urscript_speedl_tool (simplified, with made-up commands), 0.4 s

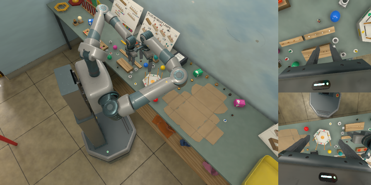R 55 1067 905, 0 100 0, -43 0 90, 128. L -61 1285 1110, -1 100 1, 57 2 -82, 44. Base. Camera 1364, 1 85 52, 100 -1 0

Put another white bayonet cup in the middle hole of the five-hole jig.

right: speedl(in_tool([0.000, 0.000, 0.000, 0.00, 0.00, 0.00]), a=5)
right: rq_move(0)
left: speedl(in_tool([0.023, 0.089, 0.005, 0.00, 0.00, 0.12]), a=5)
left: rq_move(168)
set_base([0.000, 0.000, 0.000])
